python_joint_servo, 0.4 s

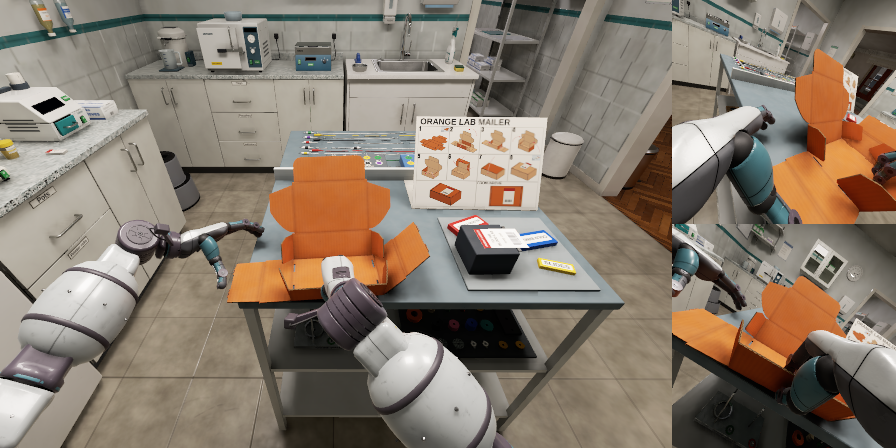R joints 42 17 -40 120 -11 -81 42, 670 4 881, 32 1 -95, 95 4 32, 0, tips 22 48 152, 31 65 154, 7 67 154. L joints 52 36 -19 79 94 -63 3, 783 234 885, -20 -79 -59, -97 25 0, 119, tips 21 44 130, 30 -160 130, 6 -161 132. Torso joints 481. Base. Head 0 38. Camera 201 0 1457, 79 0 -62, 0 -100 0
right.servo_j([0.730, 0.293, -0.706, 2.091, -0.189, -1.406, 0.737])
right.gripper.move(0.000)
right.move_thumb(0.022, 0.048, 0.152)
right.move_index(0.031, 0.065, 0.154)
right.move_middle(0.007, 0.067, 0.154)
left.servo_j([0.904, 0.636, -0.330, 1.371, 1.641, -1.100, 0.054])
left.gripper.move(0.119)
left.move_thumb(0.021, 0.044, 0.130)
left.move_index(0.030, -0.160, 0.130)
left.move_middle(0.006, -0.161, 0.132)
torso.move(0.481)
base.move(0.000, 0.000, 0.000)
head.move(0.001, 0.665)

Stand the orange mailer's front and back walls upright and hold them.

right.servo_j([0.820, 0.214, -0.681, 2.000, -0.079, -1.596, 0.713])
right.move_thumb(0.024, 0.069, 0.144)
right.move_index(0.029, 0.051, 0.148)
right.move_middle(0.007, 0.061, 0.150)
left.servo_j([0.903, 0.635, -0.331, 1.369, 1.641, -1.100, 0.052])
left.move_thumb(0.022, 0.045, 0.130)
